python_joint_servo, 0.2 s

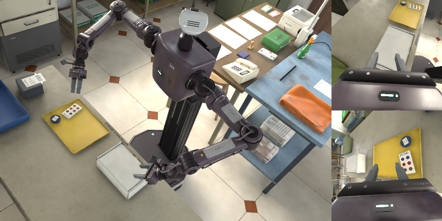R joints 77 87 -94 110 -33 17 -66, 503 -285 164, 44 59 -68, 19 -80 -57, 49. L joints 57 92 -72 109 -39 29 -127, 468 313 174, 36 -65 -67, -88 -48 0, 48. Torso joints 728. Base. Camera 930 785 1364, -50 -45 -74, -79 58 18
right.servo_j([1.347, 1.519, -1.633, 1.919, -0.581, 0.304, -1.151])
right.gripper.move(0.049)
left.servo_j([0.989, 1.608, -1.255, 1.895, -0.672, 0.498, -2.216])
left.gripper.move(0.048)
torso.move(0.728)
base.move(0.000, 0.000, 0.000)

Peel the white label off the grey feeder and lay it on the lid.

right.servo_j([1.319, 1.555, -1.618, 1.806, -0.556, 0.403, -1.014])
left.servo_j([0.988, 1.606, -1.255, 1.893, -0.673, 0.500, -2.214])
